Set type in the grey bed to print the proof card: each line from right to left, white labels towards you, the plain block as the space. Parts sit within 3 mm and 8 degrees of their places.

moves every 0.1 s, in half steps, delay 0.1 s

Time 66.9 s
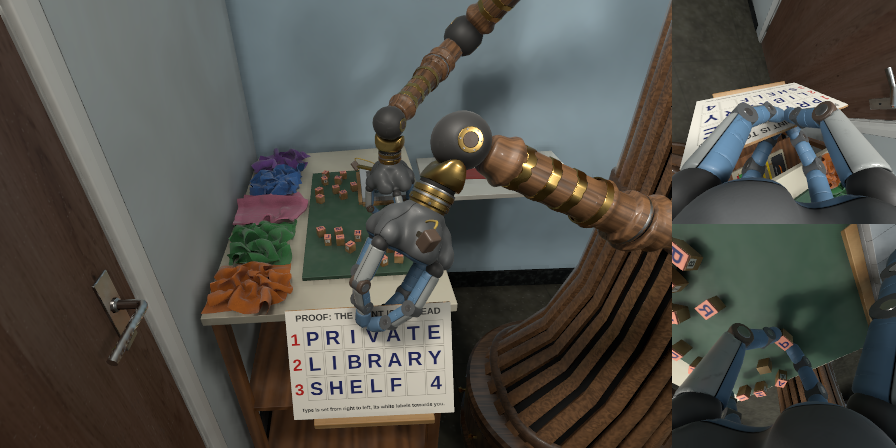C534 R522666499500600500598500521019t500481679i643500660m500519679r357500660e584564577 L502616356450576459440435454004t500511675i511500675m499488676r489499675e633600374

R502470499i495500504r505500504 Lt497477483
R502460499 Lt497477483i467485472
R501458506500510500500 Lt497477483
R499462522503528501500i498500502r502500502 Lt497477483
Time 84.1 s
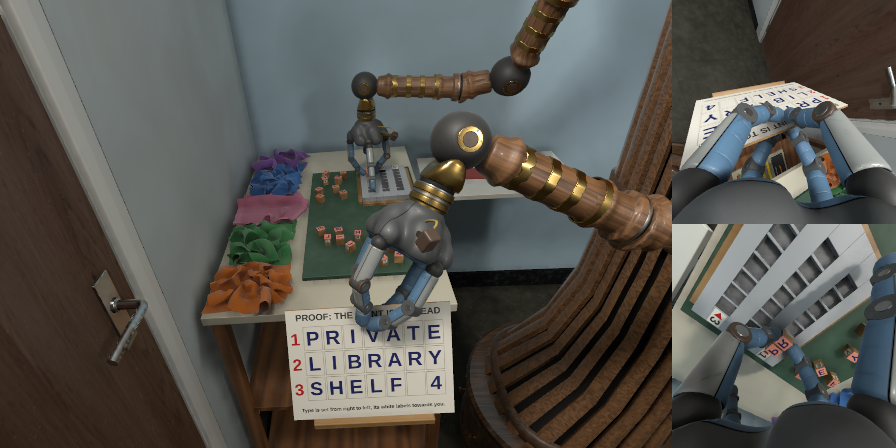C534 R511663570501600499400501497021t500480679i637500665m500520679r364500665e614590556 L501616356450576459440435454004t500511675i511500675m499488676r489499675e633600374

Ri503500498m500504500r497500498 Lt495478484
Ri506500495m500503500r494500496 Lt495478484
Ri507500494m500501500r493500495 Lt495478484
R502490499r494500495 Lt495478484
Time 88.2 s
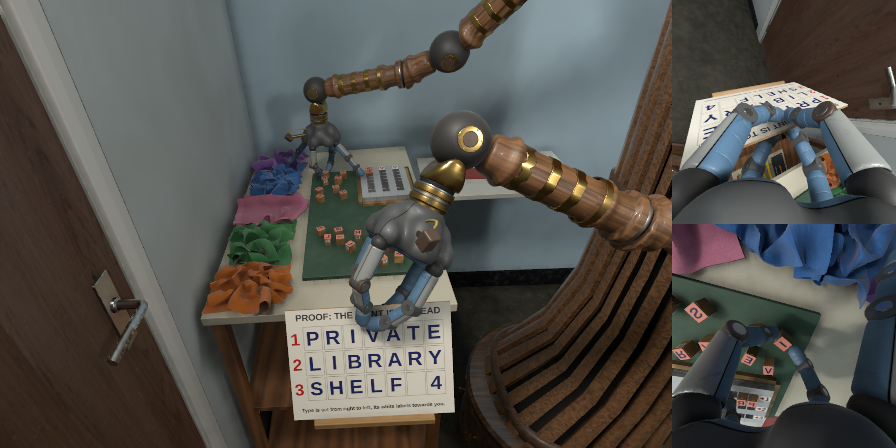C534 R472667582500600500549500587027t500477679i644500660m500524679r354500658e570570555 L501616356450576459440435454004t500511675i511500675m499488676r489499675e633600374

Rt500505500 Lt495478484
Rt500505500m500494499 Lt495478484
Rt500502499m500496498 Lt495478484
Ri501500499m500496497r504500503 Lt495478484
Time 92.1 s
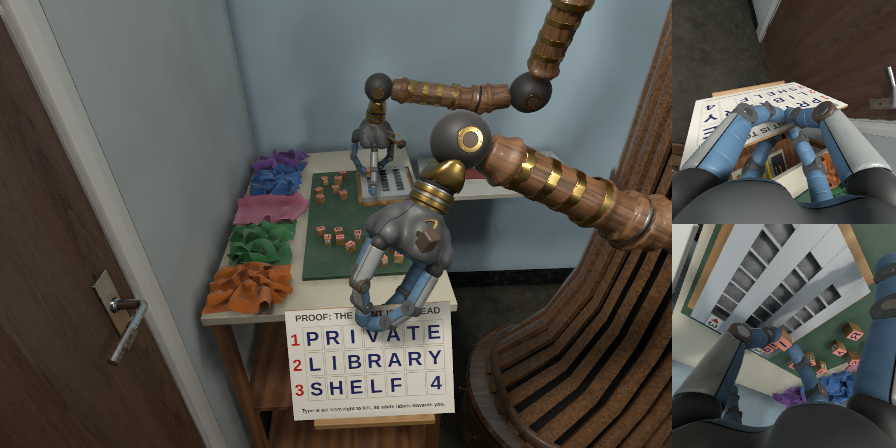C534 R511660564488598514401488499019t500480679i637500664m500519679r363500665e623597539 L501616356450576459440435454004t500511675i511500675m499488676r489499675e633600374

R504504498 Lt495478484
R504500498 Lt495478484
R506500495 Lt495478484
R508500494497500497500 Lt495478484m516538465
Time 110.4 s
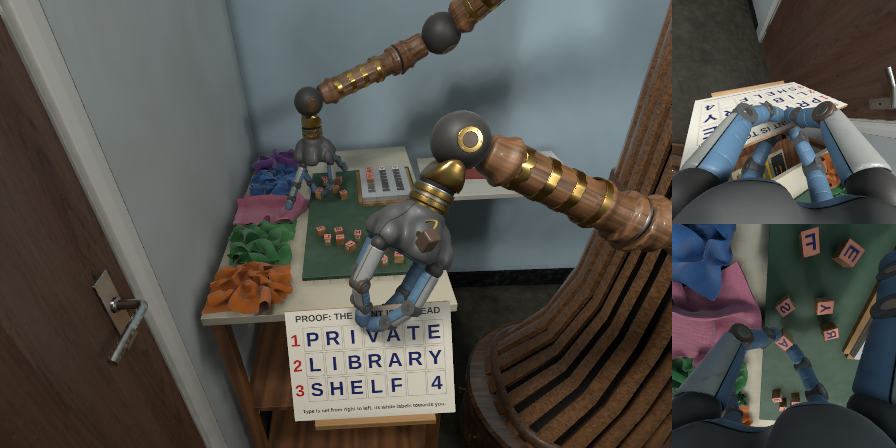C534 R470661540500600500580500440019t500481679i639500663m500520679r359500662e566559565 L501616356450576459440435454004t500512676i511500675m500488676r489499676e633600374

R524464504501536502500r503500502e522504521 Lt494478484
R539470509502562504500i499500501r504500503e539518524 Lt494478484
R551472512502580505500 Lt494478484
R558480516503590507500 Lt494478484
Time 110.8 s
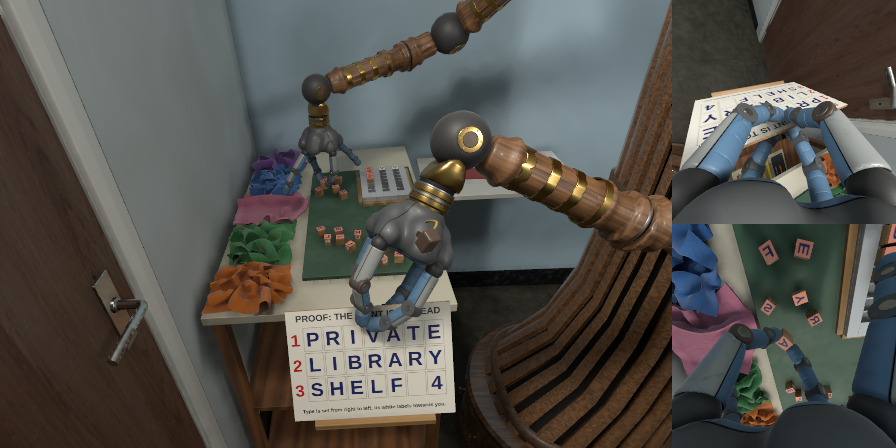C534 R476654542497600502555503416019t500481679i637500665m500520679r362500664e573561572 L501616356450576459439435454004t500512676i511500675m500488676r489499676e633600374

R560490517503594507500 Lt494478483
R561498514501596508500 Lt494478483
R561502514500598511500 Lt494478484
R559502515500598511500 Lt494478484r533515472
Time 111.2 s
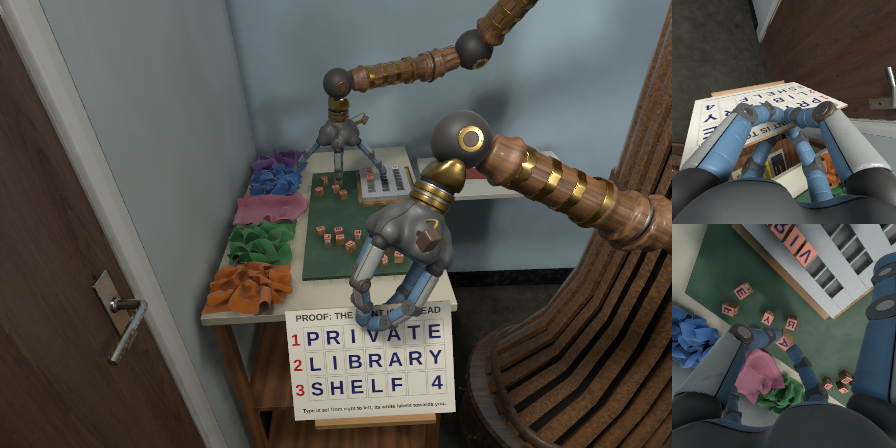C534 R488652545493600507485506401019t500481679i637500665m500520679r363500665e591573571 L502616356450576459440435454004t500512675i511500675m500488676r489499676e633600374

R561502514499596512500 Lt494478484
R561502514498596514500e577558437 Lt494478484
R562502516498596516500e574554425 Lt494478484
R559508515498592514500 Lt494478484
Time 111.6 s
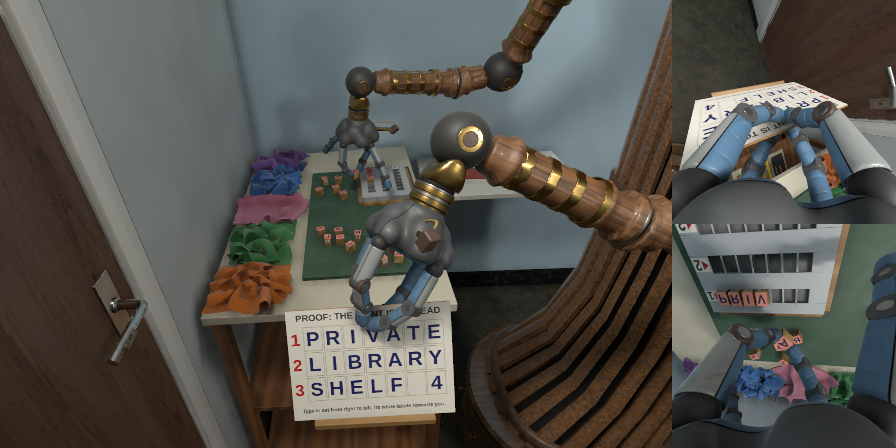C534 R501652549489599511422498437019t500481679i637500665m500520679r363500665e609587560 L501616356450576459440435453004t500512675i511500675m500488676r489499676e633600374

R554514513496586515500 Lt494478484
R544516509497568512500 Lt494478484
R530516504499544507500 Lt494478484
R517512503499524503500 Lt494478484
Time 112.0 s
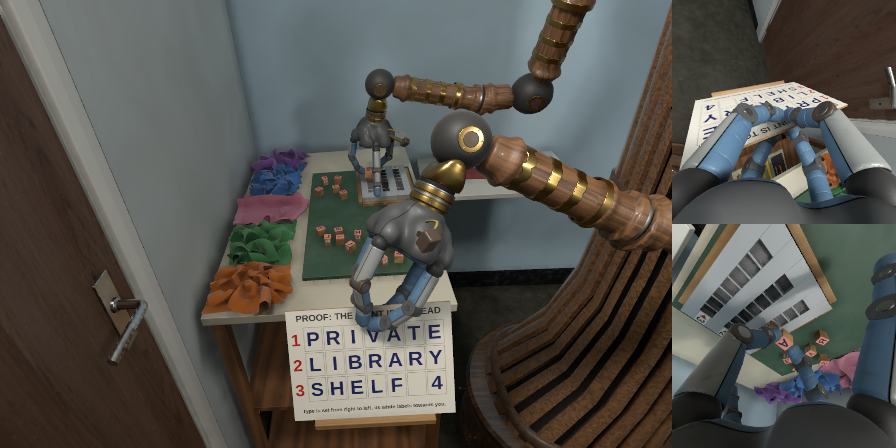C534 R510654552486598515401487490019t500481679i637500665m500520679r363500665e623598538 L502616356450576459440435453004t500512675i511500675m500488676r489499676e633600374

R509508500500510500500 Lt494478484
Lt494478484
R504500500 Lt494478484
Lt494478484
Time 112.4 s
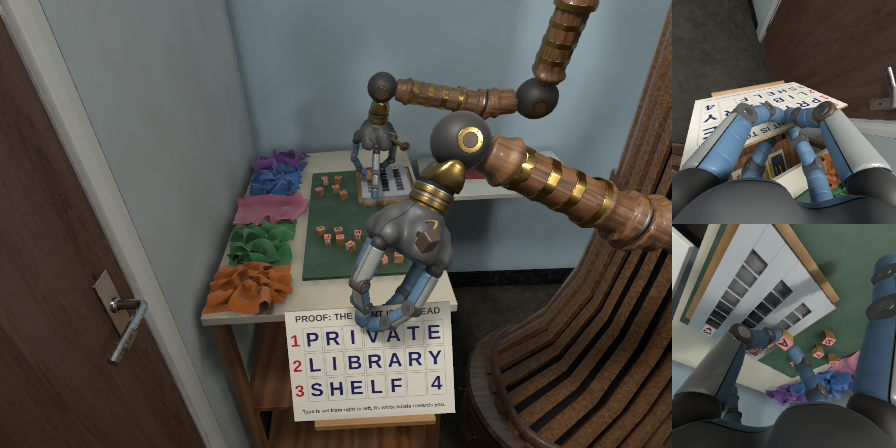C534 R512656553486598515401487497019t500481679i637500665m500520679r363500665e624599532 L501616356450576459440435453004t500512675i511500675m500488676r489499676e633600374

Lt494478484
Lt494478484
Lt494478484
Lt494478484
R502504499 Lt494478484
R503512501498500501500 Lt494478484
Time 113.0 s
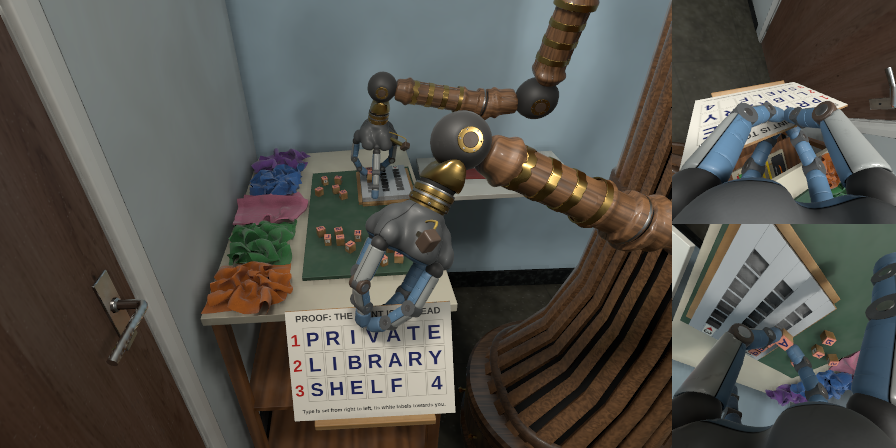C534 R512656553487598516401487497019t500481679i637500665m500520679r363500665e625599532 L501616356450576459440435454004t500512675i511500675m500488676r489499676e633600374

R503518501 Lt494478484
R503518501 Lt494478484
R502514499 Lt494478484
R502512499e500498509 Lt494478484
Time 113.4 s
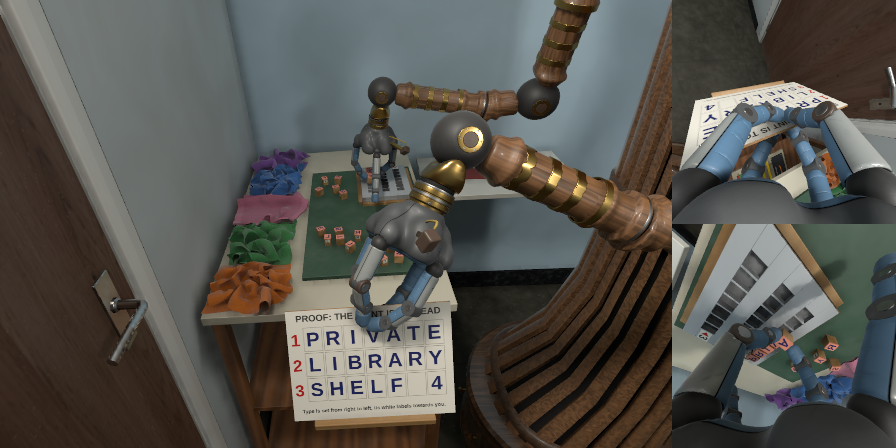C534 R512660553486598515401487497019t500481679i637500665m500520679r363500665e625599531 L501616356450576459440435453004t500512675i511500675m500488676r489499676e633600374

R504506498 Lt494478484
R504502500 Lt494478484
R505500496 Lt494478484
R507500492 Lt494478484
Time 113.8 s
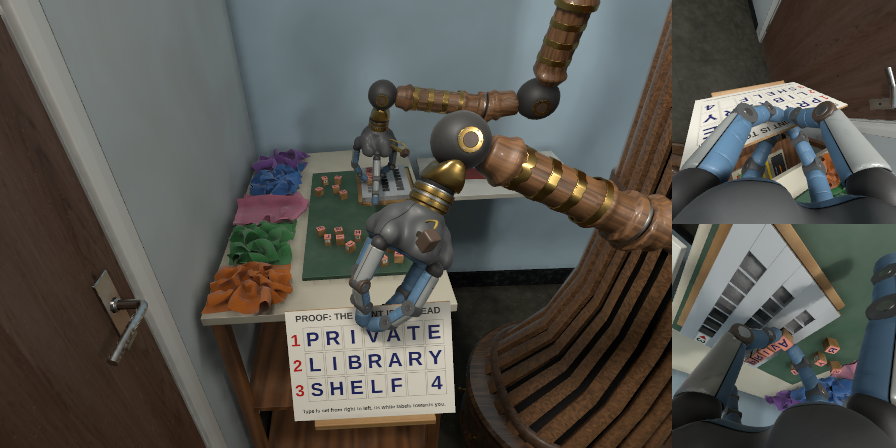C534 R512661553486598515401487497019t500481679i637500665m500520679r363500665e625599531 L502616356450576459440435454004t500512675i511500675m500488676r489499676e633600374

R506500495497500497500 Lt494478484
R503502501491500491500 Lt494478484
R498504510484500485500 Lt494478484
R493506514479500483500 Lt494478484
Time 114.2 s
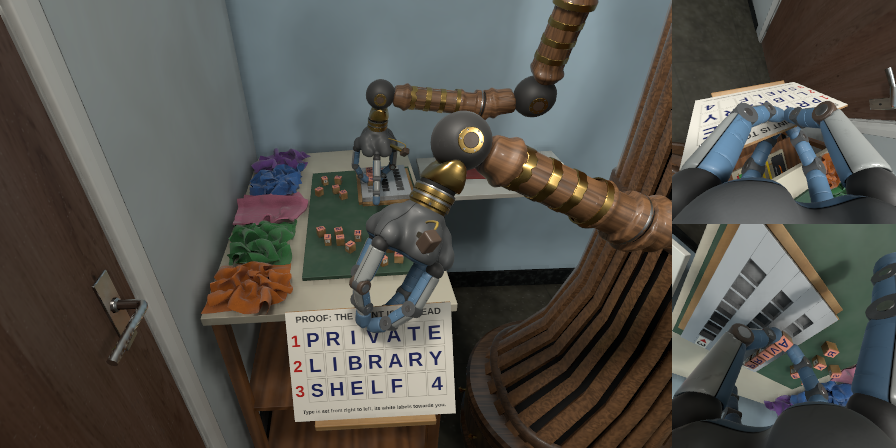C534 R513662552491599511400491498019t500482679i637500665m499520679r363500665e624599534 L502616356450576459440435453004t500512675i511500675m500488676r489499676e633600374

R492504512483500486500 Lt494478484
R496502506489500490500 Lt494478484
R498502501494500496500 Lt494478484
Lt494478484
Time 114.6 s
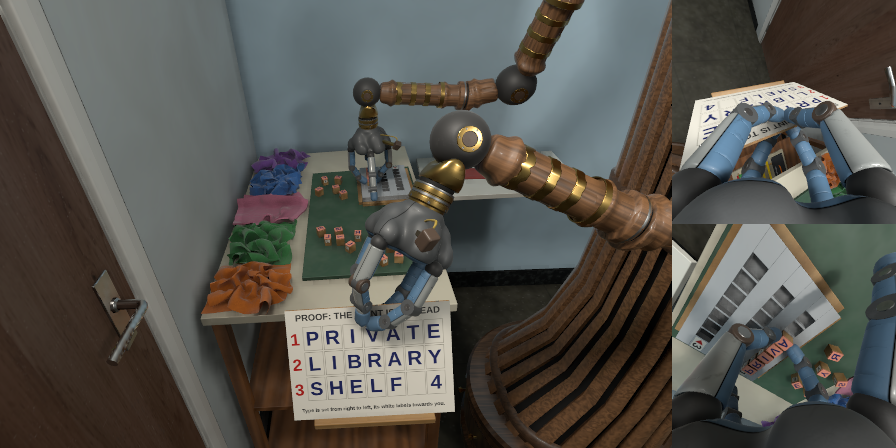C534 R511663554501600500400501498019t500482679i637500665m500520679r363500665e615594547 L501616356450576459440435454004t500512675i511500675m500488676r489499676e633600374

Lt494478484
Lt494478484
Rm500497499 Lt494478484
Rt500501499m500499499 Lt494478484
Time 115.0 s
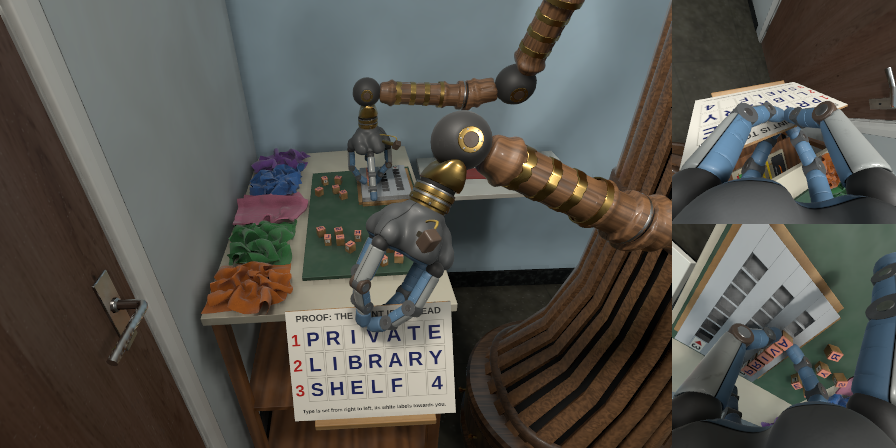C534 R511663554500600499400500498019t500481679i637500665m500520679r363500665e615593548 L502616356450576459440435454004t500512675i511500675m500488676r489499676e633600374

Rt500499500m500500499 Lt494478484
Rm500501500 Lt494478484
Rt500498500m500502500 Lt494478484
Rt500498500m500503500 Lt494478484
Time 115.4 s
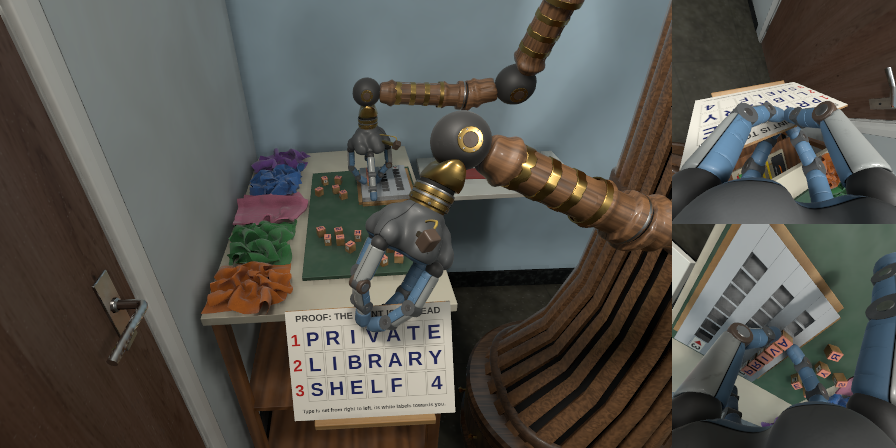C534 R511663554500600499400500498021t500480679i637500665m500520679r363500665e615593548 L501616356450576459440435454004t500512675i511500675m500488676r489499676e633600374

Rt500497500m500504500 Lt494478484
Rt500497500i503500497m500502500r497500498 Lt494478484
Ri506500495r494500495 Lt494478484
R502492499i507500494r493500495 Lt494478484
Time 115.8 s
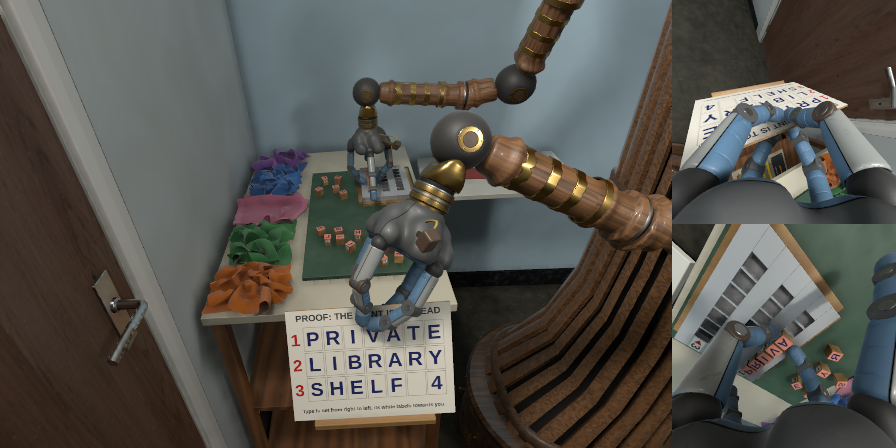C534 R511663554500600499400500498027t500477679i638500664m500524679r361500663e615593548 L501616356450576459440435454004t500512675i511500675m500488676r489499676e633600374

R504484498i506500495 Lt494478484
R504474498i504500497r497500497 Lt494478484
R502466499r498500498 Lt494478484
R501466488500504500500 Lt494478484
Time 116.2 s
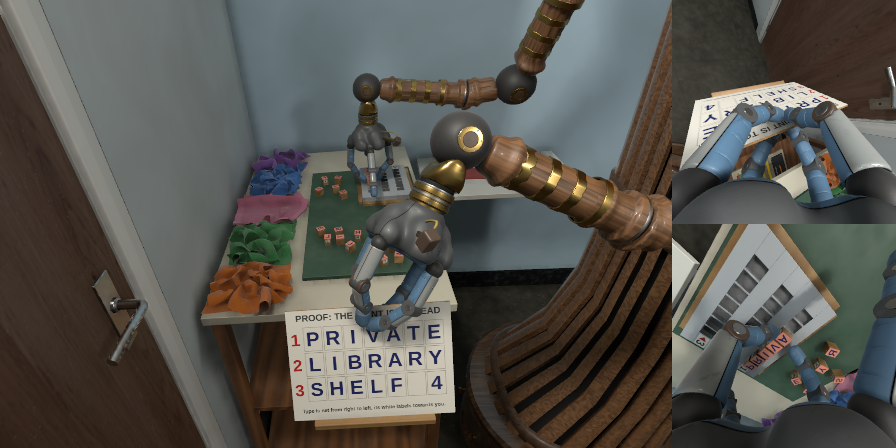C534 R511659553500600499400500498028t500476679i646500658m500524679r356500659e615594548 L501616356450576459440435454004t500512675i511500675m500488676r489499676e633600374

R505474467500512500500 Lt494478484
R506484436500520500500e496508476 Lt494478484
R506492407500530500500 Lt494478484
R505496390500536500500 Lt494478484
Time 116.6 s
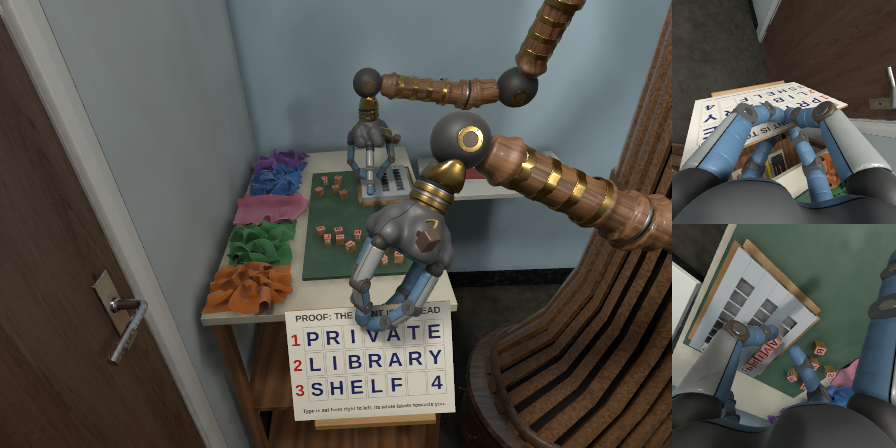C534 R512655544500600499401500510028t500476679i646500658m500524679r354500658e615595544 L502616356450576459440435454004t500512675i511500675m500488676r489499676e633600374

R505498386500536500500 Lt494478484
R506500387502536499500 Lt494478484
R506500387500536500500e491506467 Lt494478484
R507498389500536500500e488502474 Lt494478484
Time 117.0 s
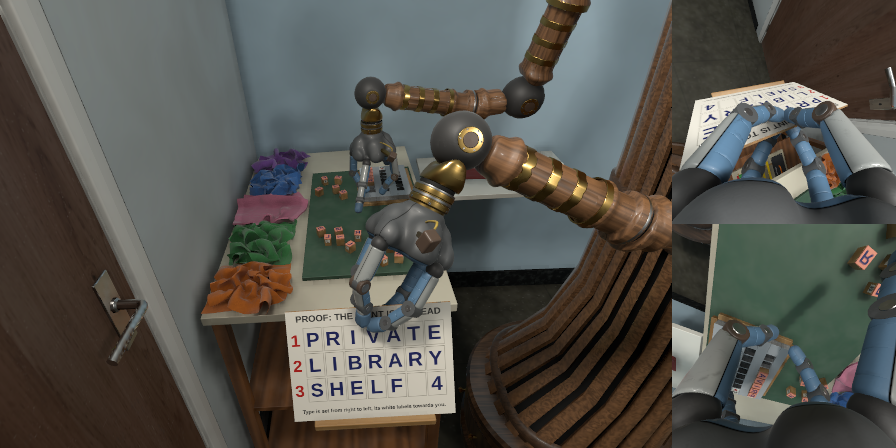C534 R513655518501600500407500538028t500476679i646500658m500524679r354500658e615598532 L501616356450576459440435453004t500512675i511500675m500488676r489499676e633600374

R507498389500536500500e485500476 Lt494478484
R506500387498534501500e480498480 Lt494478484
R507500389498536501500e476498487 Lt494478484
R507502389498536501500e470496487 Lt494478484
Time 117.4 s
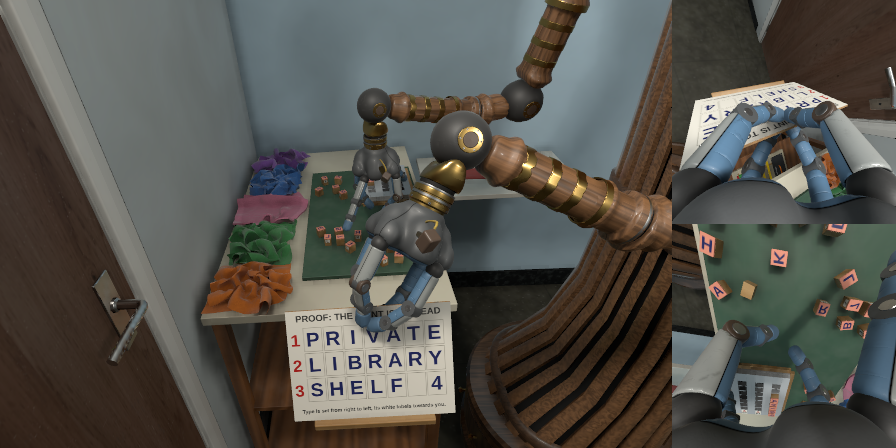C534 R514655494501600500421500562028t500476679i646500658m500524679r354500658e612598526 L501616356450576459440435453004t500512675i511500675m500488676r489499676e633600374

R505510390499536503500e466492487 Lt494478484
R506516392499536503500 Lt494478484
R505520395498534501500 Lt494478484
R504518417498526501500 Lt494478484
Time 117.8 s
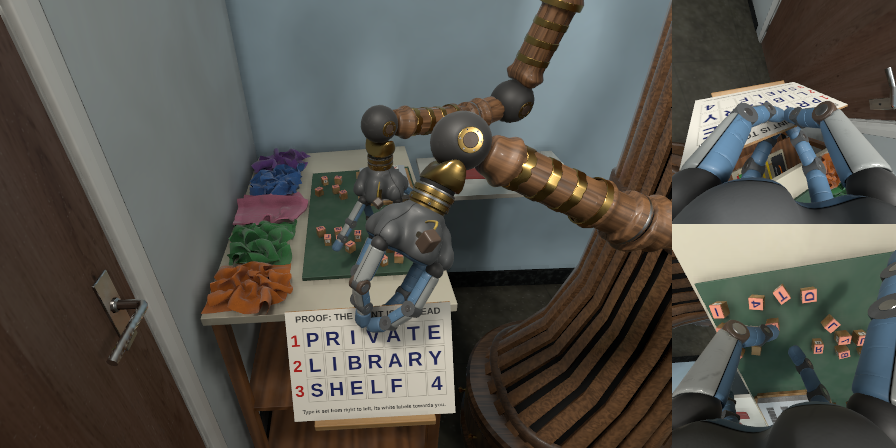C534 R515657469501600501442499581028t500476679i646500658m500524679r354500658e605597522 L501616356450576459440435453004t500512675i511500675m500488676r489499676e633600374

R503514448496516502500 Lt494478484
R502508475496510502500 Lt494478484
R502502490 Lt494478484
R502500499 Lt494478484
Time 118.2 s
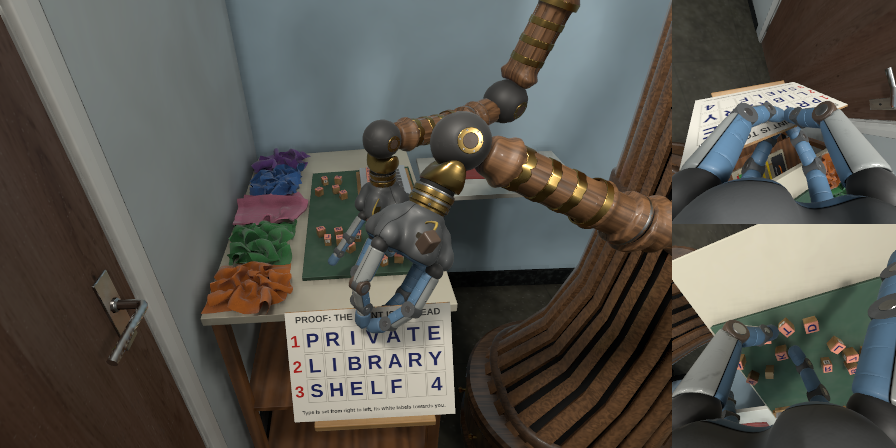C534 R515660459501600501452500588028t500476679i646500658m500524679r354500658e599595519 L501616356450576459440435453004t500512675i511500675m500488676r489499676e633600374

Lt494478484
Lt494478484
R503498501 Lt494478484
Lt494478484
R499506498 Lt494478484
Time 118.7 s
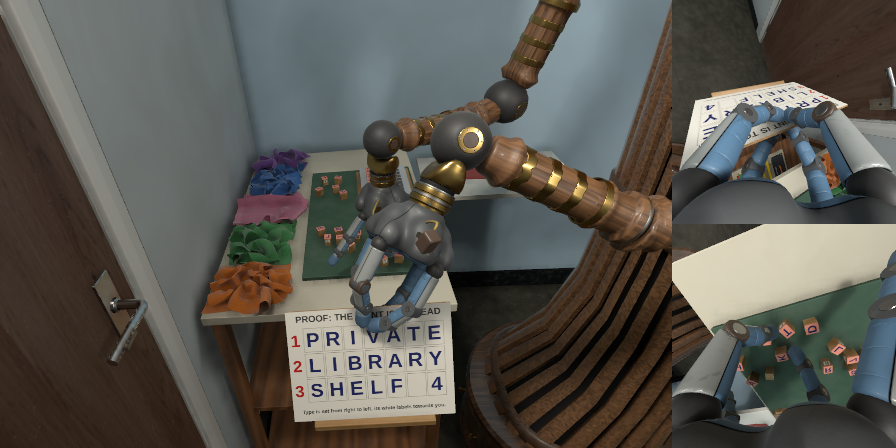C534 R515660458500600500452500587028t500476679i646500658m500524679r354500658e600595519 L501616356450576459440435453004t500512675i511500675m500488676r489499676e633600374

R494516496 Lt494478484
R492522497 Lt494478484
R496522500 Lt494478484
R501518502 Lt494478484
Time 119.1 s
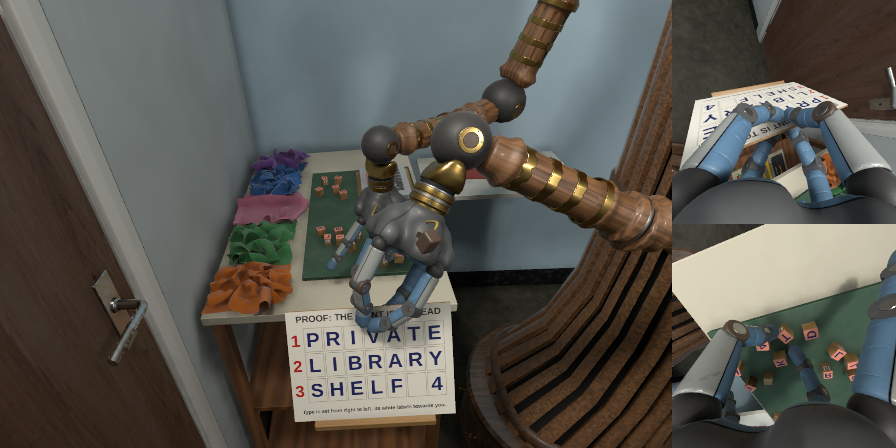C534 R514664457501600500452500587028t500476679i646500658m500524679r354500658e598595519 L501616356450576459440435453004t500512675i511500675m500488676r489499676e633600374

R503512501499500503500 Lt494478484
R503506501e496498506 Lt494478484
Re492498506 Lt494478484
R501500502 Lt494478484
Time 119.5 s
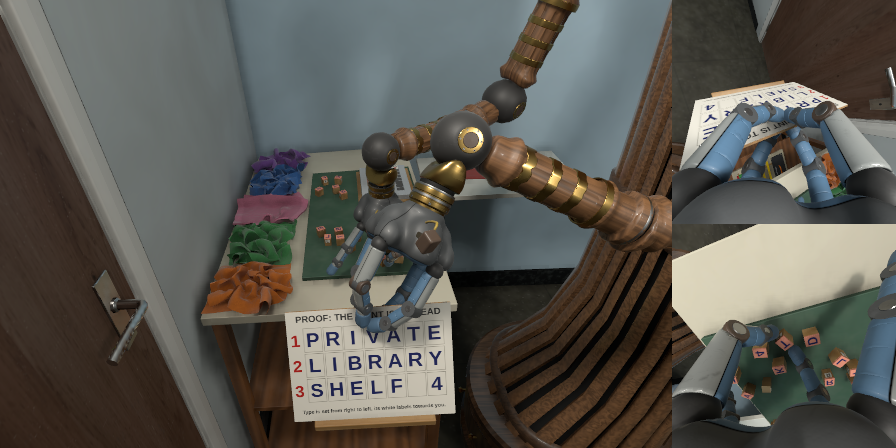C534 R514667457500600500452500587028t500476679i646500658m500524679r354500658e598595519 L502616356450576459440435453004t500512675i511500675m500488676r489499676e633600374

Lt494478484
Lt494478484
Lt494478484
Lt494478484
R502498504 Lt494478484
Lt494478484
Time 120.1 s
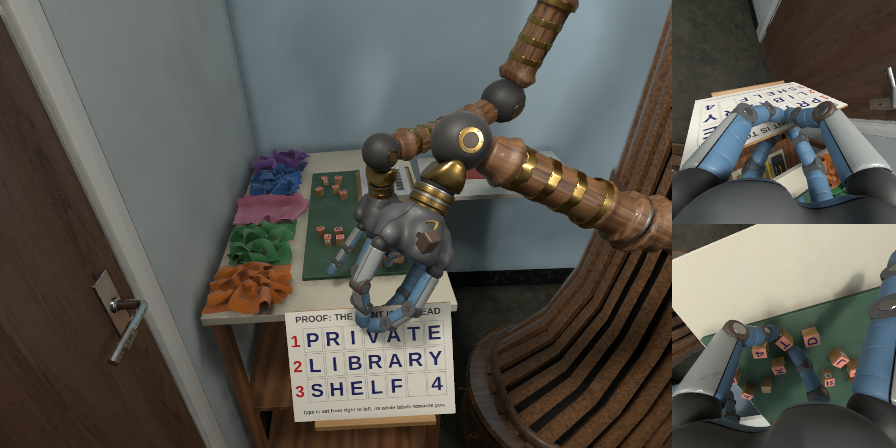C534 R513667457500600500451500587028t500476679i646500658m500524679r354500658e598595519 L501616356450576459440435453004t500512675i511500675m500488676r489499676e633600374

Lt494478484
Lt494478484
Lt494478484
Rt500504499m500497500 Lt494478484
Rt500506499m500495500 Lt494478484
Lt494478484
Rt500504500m500495500 Lt494478484
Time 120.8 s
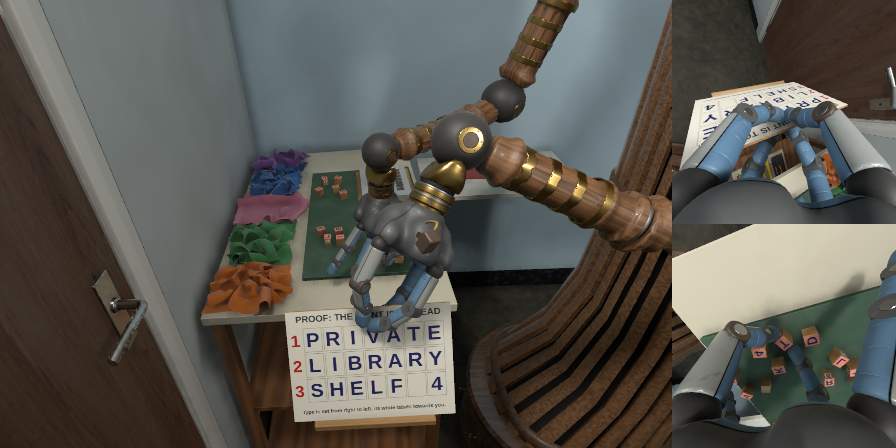C534 R513667458500600500452500587023t500479679i646500658m500522679r354500658e598595519 L501616356450576459440435453004t500512675i511500675m500488676r489499676e633600374

Rt500501500m500498499 Lt494478484
Rt500501499i498500502m500497498r503500503 Lt494478484
R503496501i497500503r506500505 Lt494478484
R503486501t500503498i496500503m500496498r507500506 Lt494478484
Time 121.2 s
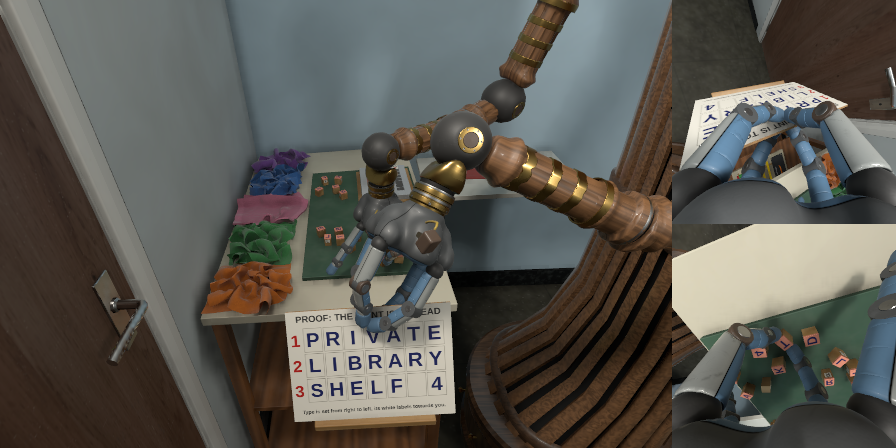C534 R513667458500600500452500587019t500481679i645500658m500520679r355500658e598595519 L501616356450576459440435453004t500512675i511500675m500488676r489499676e633600374

R503476503 Lt494478484
R502464504t500503499i498500502m500497499r504500503 Lt494479484
R501458506i496500503 Lt494479484
R503460525503492501500 Lt494478484
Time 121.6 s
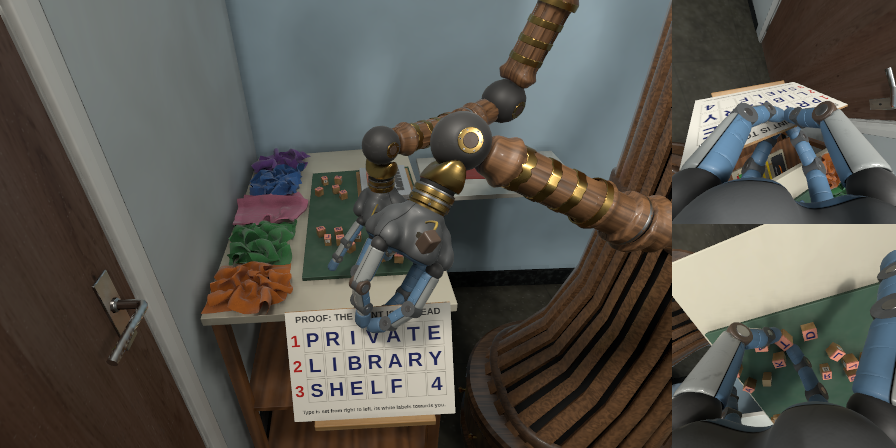C534 R513662458499600500451500587019t500481678i641500661m500520679r361500664e598595519 L501616356450576459440435453004t500512675i511500675m500488676r489499676e633600374

R503466551503482501500i498500502m500496498 Lt494478484
R501468581503472503500i499500501e536510508 Lt494478484
R500470607506464504500e550514504 Lt494478484
R502482620508460503500i501500499 Lt494478484
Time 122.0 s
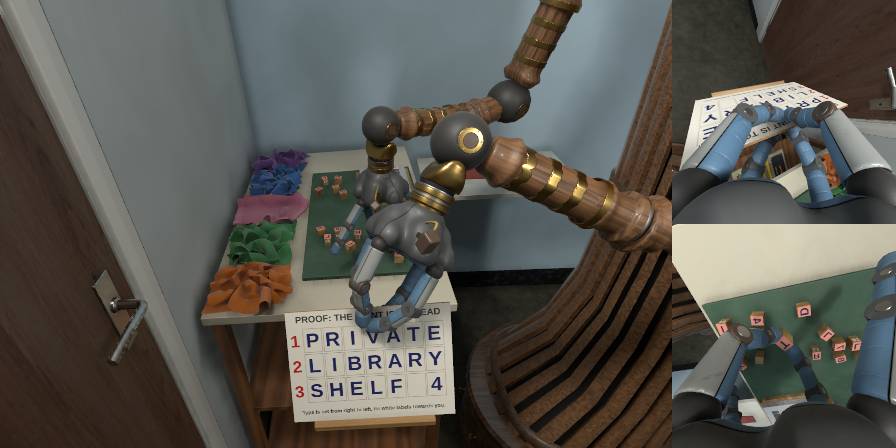C534 R513654468498600501441498580019t500481679i639500664m500520679r363500665e604597521 L501616356450576459439435453004t500512675i511500675m500488676r489499676e633600374

R503494622510458502500 Lt494478484
R501498623512458503500 Lt494478484
R501500623512460503500 Lt494478484
R501500623512460501500 Lt494478484
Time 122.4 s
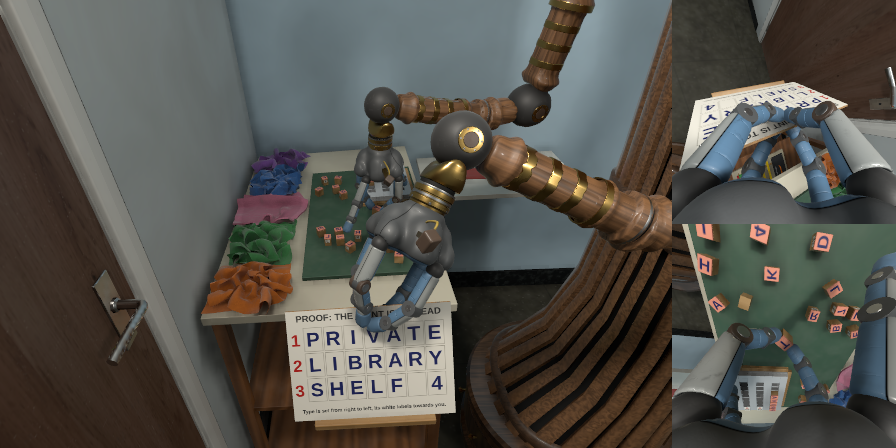C534 R513652495494600505419492558019t500481679i637500666m500520679r363500665e616600519 L502616356450576459440435453004t500512675i511500675m500488676r489499676e633600374

R502500624512458501500 Lt494478484
R501500624513458501500 Lt494478484
R501502623513458501500 Lt494478484
R501508618513460501500 Lt494478484
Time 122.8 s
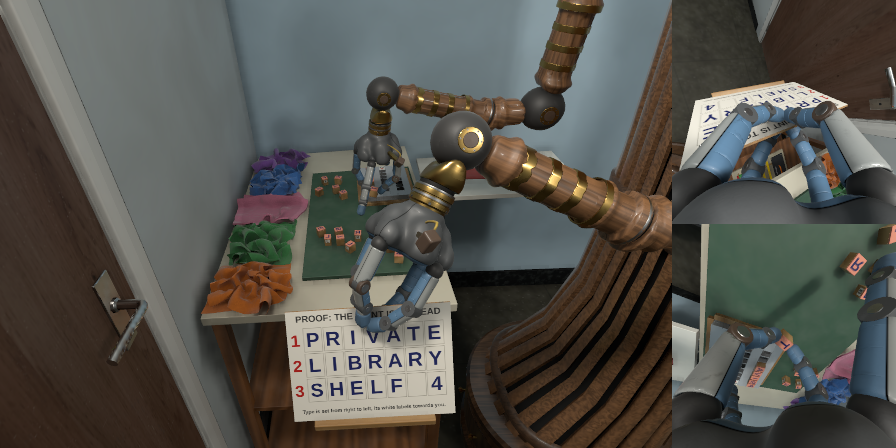C534 R513652521490599510405488529019t500481679i637500665m500520679r363500665e622601516 L501616356450576459440435453004t500512675i511500675m500488676r489499676e633600374

R500514612512464501500 Lt494478484
R501516581509474500500 Lt494478484
R502512548506484499500 Lt494478484
R501506522504492500500 Lt494478484
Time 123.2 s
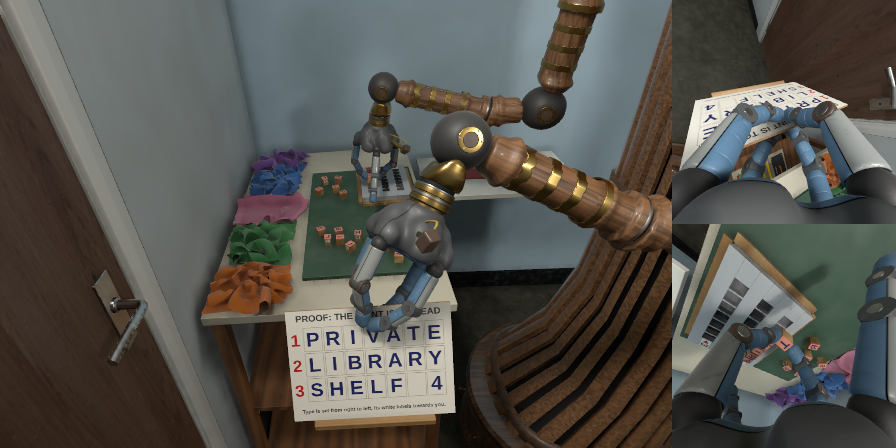C534 R512655544487598513401486502019t500481679i637500665m500520679r363500665e623601517 L501616356450576459440435453004t500512675i511500675m500488676r489499676e633600374

R501502508 Lt494478484
R503500501 Lt494478484
Lt494479484
Lt494479484
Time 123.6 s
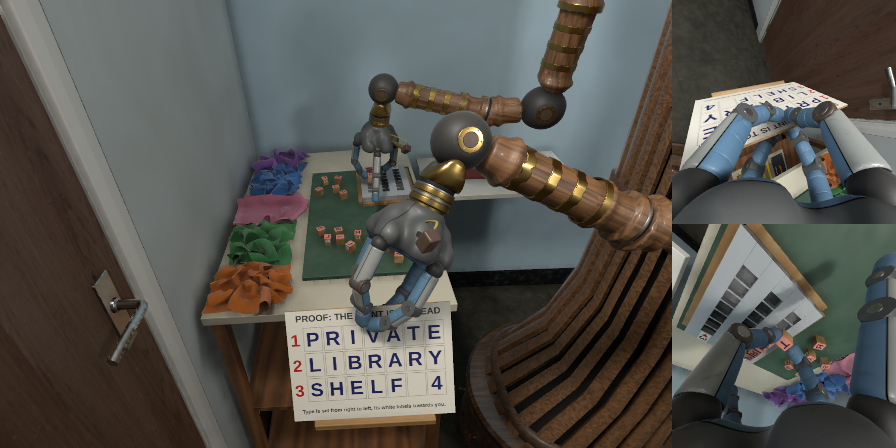C534 R512656547486598515401486498019t500481679i637500665m500520679r363500665e623601517 L501616356450576459440435453004t500512675i511500675m500488676r489499676e633600374

Lt494478484
Lt494478485
Lt494478485
Lt494478484
Lt494478484
Lt494478484
Lt494478484
Lt494478484
Lt494478484
Lt494478484i466481470
Lt494478484
R500504500 Lt494478484
R500512500499498498500 Lt494478484m518538465
R501518502500498496500 Lt494478484
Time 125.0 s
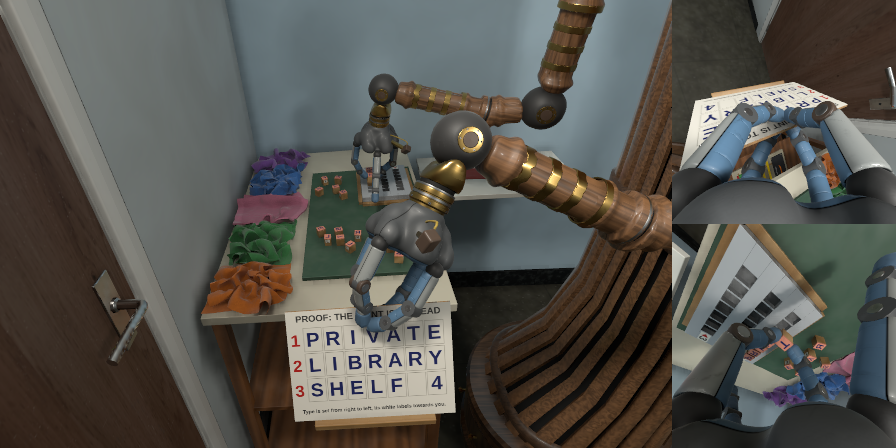C534 R512656547486598515401486498019t500481679i637500665m500520679r363500665e623601517 L501616356450576459440435453004t500512676i511500675m500488676r489499676e633600374

R503518501 Lt494478484
R502514499 Lt494478484
R504512498 Lt494478484
R503508501 Lt494478484
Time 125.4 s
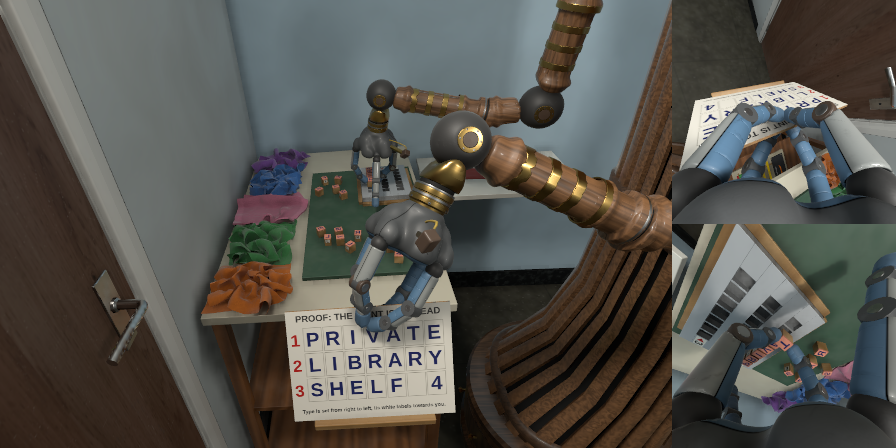C534 R512660547488598515401488497019t500481679i637500665m500520679r363500665e622601518 L501616356450576459440435454004t500512676i511500675m500488676r489499676e633600374

R502502499 Lt494478484
R504498498 Lt494478484
R506500495 Lt494478484
R506500495497500497500 Lt494478484
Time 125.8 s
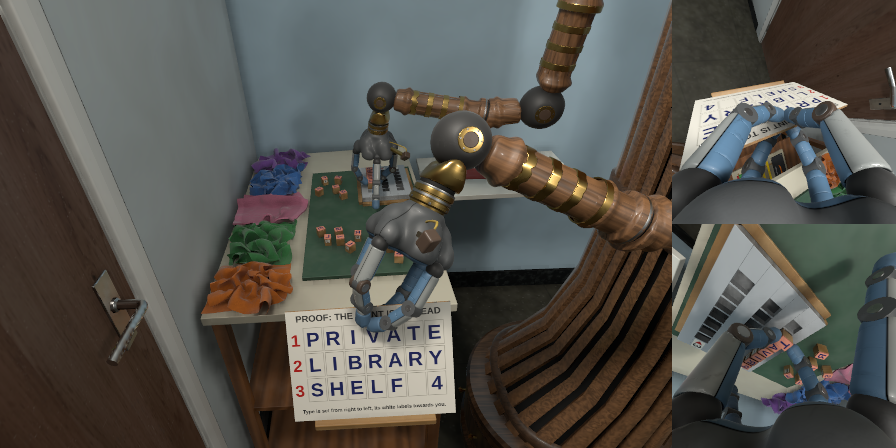C534 R512661547488598515401488497019t500481679i637500665m500520679r363500665e623601518 L502616356450576459440435453004t500512676i511500675m500488676r489499676e633600374

R502500499490500492500e482494548 Lt494478484
R497504508485500487500t500503499m500497499 Lt494478484
R494508516481500482500 Lt494478484
R492506512482500484500 Lt494478484
